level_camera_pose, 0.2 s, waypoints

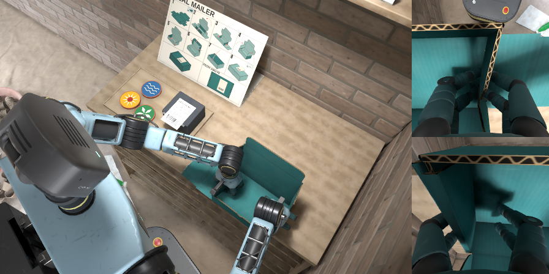R 228 1155 329, 30 92 24, -78 9 62, 52, tips 19 -34 131, 19 34 131, -19 33 131, -19 -34 131. L 66 1174 433, 1 100 0, -76 0 65, 0, tips 18 9 128, 19 -4 128, -19 -6 128, -19 7 128. Base. Camera 1989, -1 88 47, 100 1 0
R557789332530592524422509562052t500500500i500500500m500500500r500500500 L516794358501600500424500565000t500500500i500500500m500500500r500500500 B500500500

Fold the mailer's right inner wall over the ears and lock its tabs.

R557789332530592524422509562053r500501500 L515796357500600500424501565000t500481490i500527481m500529480r500470480
